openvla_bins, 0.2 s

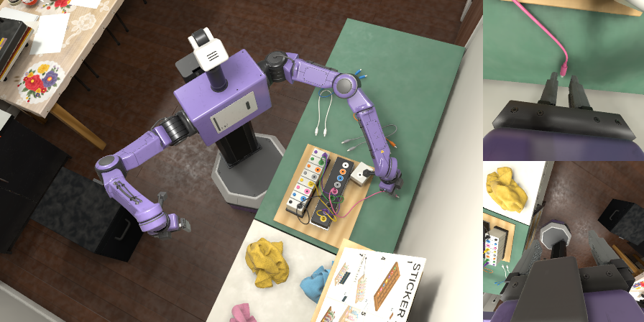R -235 242 1343, 17 36 92, -97 22 9, 94. L 630 124 1603, 44 49 75, 51 -83 23, 25. Base. Camera 2490, -17 -36 -92

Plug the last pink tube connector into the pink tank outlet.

128 128 128 128 128 128 255 130 133 140 128 128 128 67 128 128 128
